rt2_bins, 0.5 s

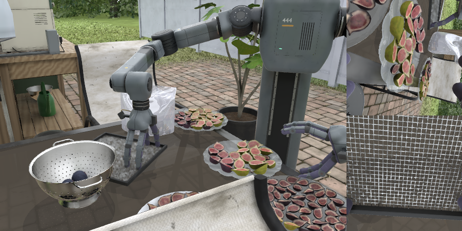R 567 -522 20, 0 0 -100, -100 5 0, 151, tips 22 -88 176, 22 87 176, -22 87 176, -22 -87 177. L 539 2 87, -19 -88 -43, -10 -42 90, 145, tips 22 82 176, 22 -82 175, -22 -82 176, -22 82 176. Camera 1460 -146 547, -89 -26 -37, -28 96 0

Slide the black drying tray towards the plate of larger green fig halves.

0 124 184 128 128 127 133 0 128 128 128 128 128 128 128 128 128 128 128 128 128 128 128 128 128 128 0 128 128 128 128 128 128 128 128 128 128 128 128
